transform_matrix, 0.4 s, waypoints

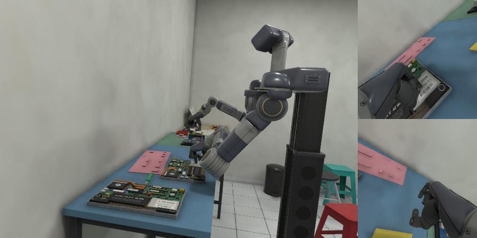R 431 -429 152, 0 0 -100, 98 -20 0, 20, tips 17 23 107, 17 71 108, 7 44 74, -10 40 66, -21 40 59. L 371 -163 29, 11 -16 -98, -96 25 -15, 0, tips 21 -44 80, 18 -46 124, 6 -43 74, -10 -41 66, -22 -39 60. Base. Camera 259 1136 404, 17 -98 -11, -98 -18 7
right matrix: 0.199 0.980 -0.001 0.431 0.980 -0.199 0.003 -0.429 0.003 -0.002 -1.000 0.152; gripper: 0.020; thumb: 0.017 0.023 0.107; index: 0.017 0.071 0.108; middle: 0.007 0.044 0.074; ring: -0.010 0.040 0.066; little: -0.021 0.040 0.059
left matrix: -0.273 -0.955 0.113 0.371 -0.953 0.253 -0.165 -0.163 0.129 -0.153 -0.980 0.029; gripper: 0.000; thumb: 0.021 -0.044 0.080; index: 0.018 -0.046 0.124; middle: 0.006 -0.043 0.074; ring: -0.010 -0.041 0.066; little: -0.022 -0.039 0.060
base: 0.000 0.000 0.000

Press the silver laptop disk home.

right matrix: 0.199 0.980 -0.002 0.431 0.980 -0.199 0.004 -0.430 0.003 -0.003 -1.000 0.151; gripper: 0.019; middle: 0.007 0.044 0.073; little: -0.022 0.040 0.059
left matrix: -0.273 -0.957 0.102 0.370 -0.954 0.256 -0.154 -0.162 0.121 -0.140 -0.983 0.007; index: 0.018 -0.047 0.125; ring: -0.010 -0.040 0.066
